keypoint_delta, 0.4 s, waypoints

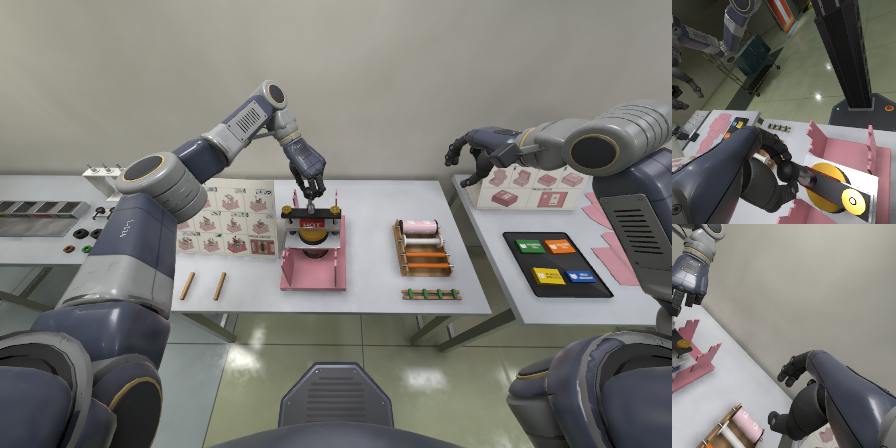R 270 317 393, -7 97 25, -25 -26 93, 43, tips 14 18 125, 24 75 125, 6 76 125, -10 40 66, -21 39 60. L -78 443 462, 2 100 2, -75 0 66, 28, tips 16 -26 124, 24 -69 125, 6 -69 125, -10 -42 56, -22 -41 51. Base. Head 0 52. Camera 1510, 0 79 61, 100 0 0

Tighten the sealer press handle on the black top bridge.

R499500500502501496500499505t500500500i500501500m500500500r500500500l500500500 L502500499474500476514501527t499504500i500496500m500496500r500501504l501502506 B500500500 E499499
